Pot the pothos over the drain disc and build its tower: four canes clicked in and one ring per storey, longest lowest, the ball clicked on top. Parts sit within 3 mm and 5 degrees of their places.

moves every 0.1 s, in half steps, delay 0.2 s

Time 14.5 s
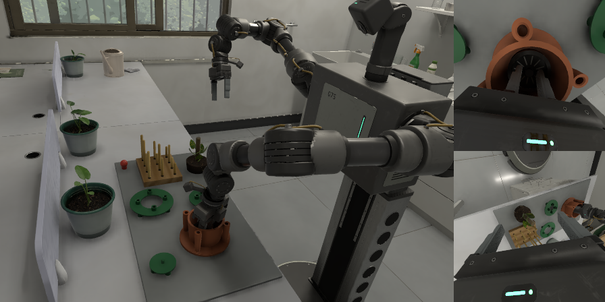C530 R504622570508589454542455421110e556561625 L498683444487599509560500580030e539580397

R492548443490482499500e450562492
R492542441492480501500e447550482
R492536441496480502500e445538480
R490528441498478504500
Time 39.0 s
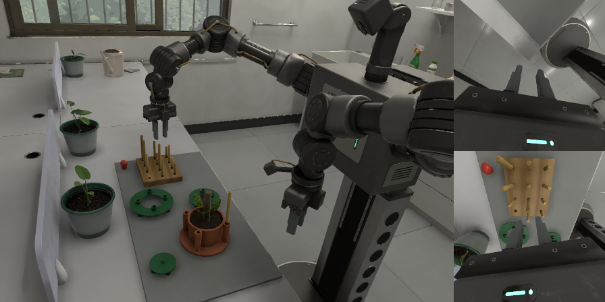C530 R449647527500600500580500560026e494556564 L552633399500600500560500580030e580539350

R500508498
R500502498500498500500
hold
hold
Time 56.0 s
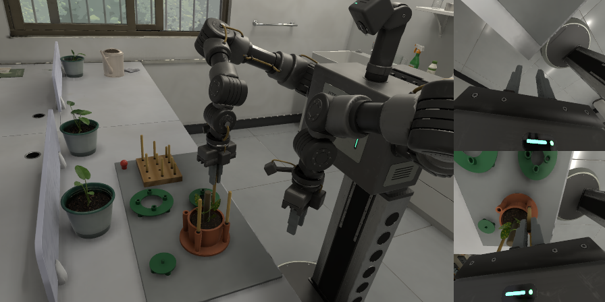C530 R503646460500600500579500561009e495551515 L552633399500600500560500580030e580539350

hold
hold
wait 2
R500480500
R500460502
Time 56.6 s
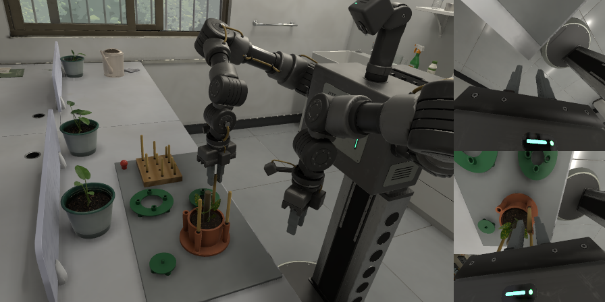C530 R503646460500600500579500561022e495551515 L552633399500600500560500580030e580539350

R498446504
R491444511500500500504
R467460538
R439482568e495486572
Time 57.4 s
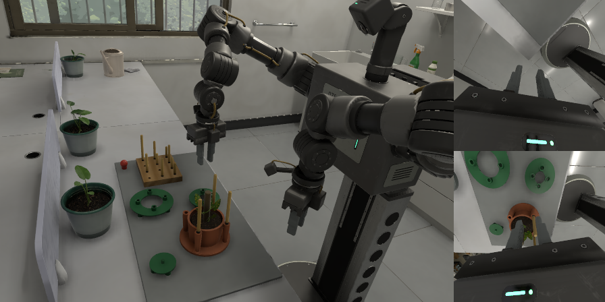C530 R492634472500600500579500561026e495543530 L552633399500600500560500580030e580539350

R411510602
R410512604e503512564
R411514602e504512552
R409514602e501516542
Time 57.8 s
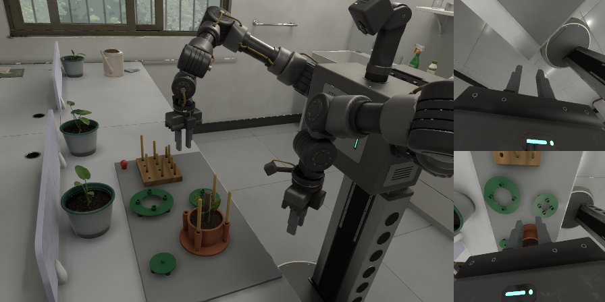C530 R473636493501600500579500561026e495546547 L552633399500600500560500580030e580539350

R409514602e498520530
R411516600e494532526
R411520600
R411522600
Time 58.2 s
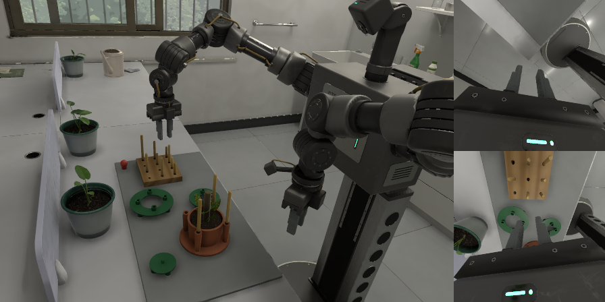C530 R454639515501600500579500561026e495549557 L552633399500600500560500580030e580538350

R413524598e481548481
R422528587
R446532558
R468532528e487544479
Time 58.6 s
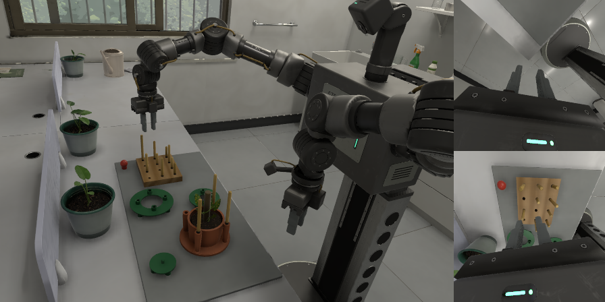C530 R435643536501600499579500561026e492558557 L552633399500600500560500580030e580539350

R487526507e492534493
R498518502
R500508500
hold
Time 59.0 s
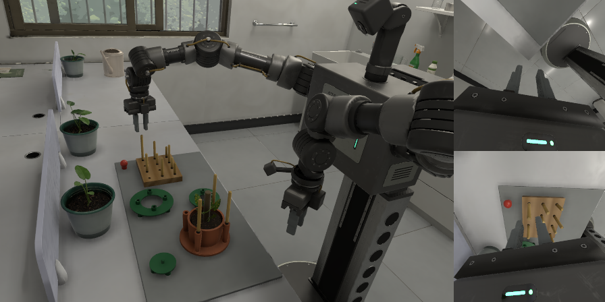C530 R428649544500600500579500561026e489567552 L552633399500600500560500580030e580539350

hold
R500500498
hold
R500500498
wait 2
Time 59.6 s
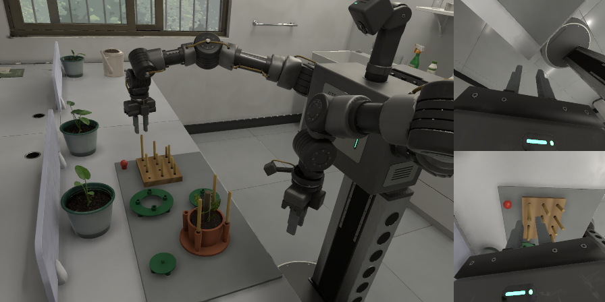C530 R428651544500600500579500561026e489568551 L552633399500600500560500580030e580539350

hold
R500510500
R502522498
R502534498
R500542500
R500540500
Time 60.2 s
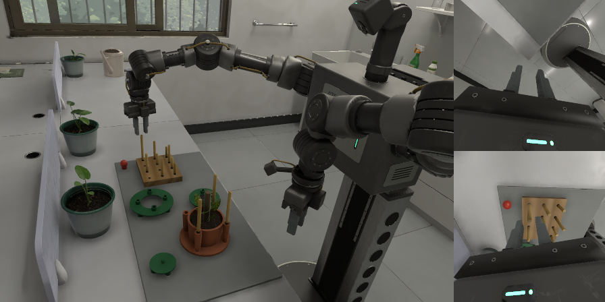C530 R428653544500600500579500561026e488569551 L552633399500600500560500580030e580539350

R500528500500500502500
R500514500e500516506
hold
hold
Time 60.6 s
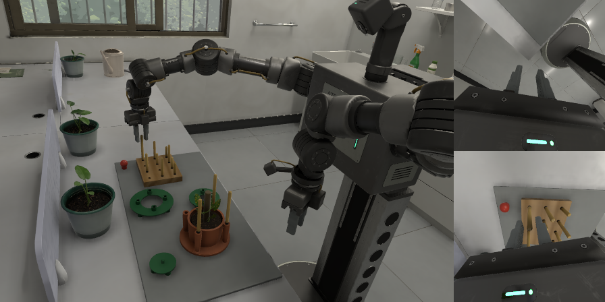C530 R428661544500600500579500561026e488574552 L552633399500600500560500580030e580539350

R500498498500500500474
hold
hold
R502500500
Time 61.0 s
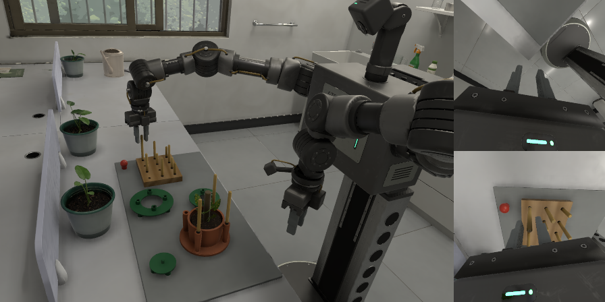C530 R428661544500600500579500561026e488575552 L552633399500600500560500580030e580539350

hold
hold
hold
hold
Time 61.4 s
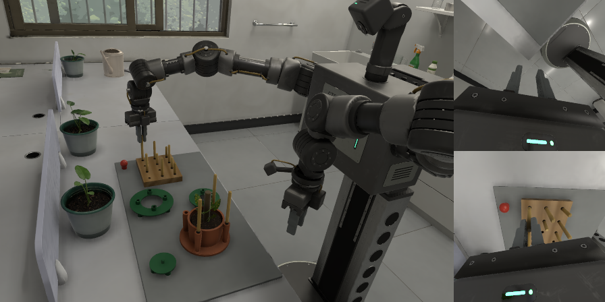C530 R428661544499600500579500561009e488575552 L552633399500600500560500580030e580539350

hold
hold
R500500502
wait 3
R500480500
R500456498
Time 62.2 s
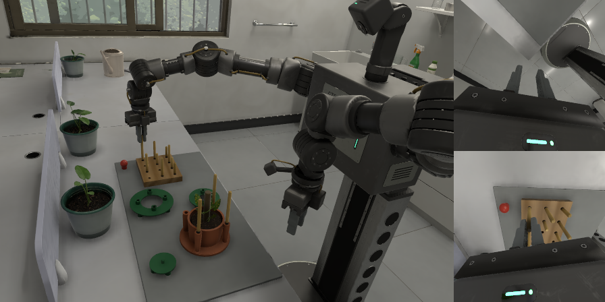C530 R428661544500600500579501561009e488575552 L552633399500600500560500580030e580539350

R509422487
R518398467
R534394442
R548406419e518424501
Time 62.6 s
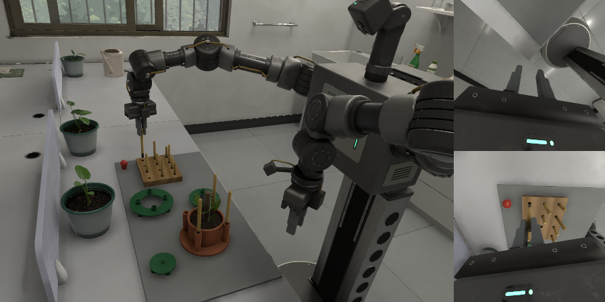C530 R429650542499600500579501561009e489570553 L552633399500600500560500580030e580539350

R557426404e519422489
R562440394e518434479
R564454388e514446469
R566462384e511454459
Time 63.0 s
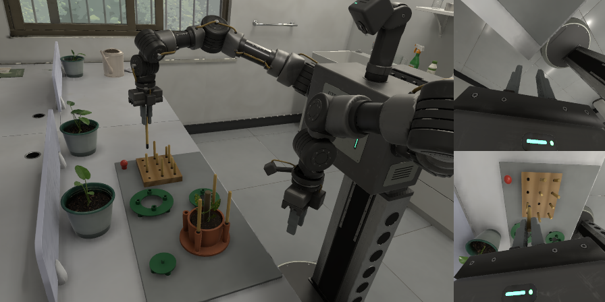C530 R439632525499600500579501561009e492554554 L552633399500600500560500580030e580539350

R568470385e510460451
R569476381e510462441
R569482381e509472434
R569488381e507484430
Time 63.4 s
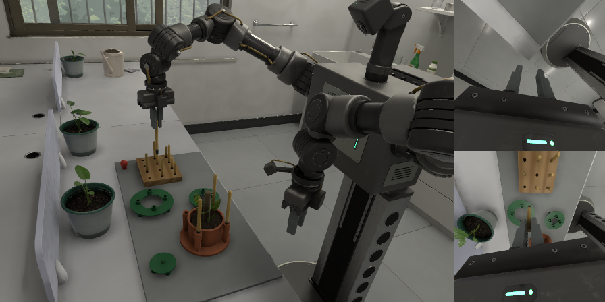C530 R452624501499600500579501561009e495544546 L552633399500600500560500580030e580539350

R566496382e505494426
R566502382
R569512381e510502411
R566524384e517502405
